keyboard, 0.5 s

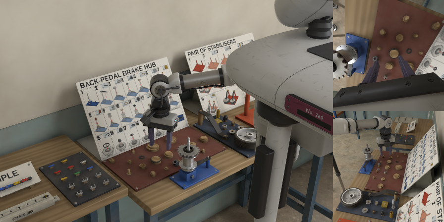R -17 863 1385, 0 100 0, -93 0 37, 53. Camera 948, 0 47 88, 100 -1 0

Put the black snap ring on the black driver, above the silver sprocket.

> a13 f37 w11
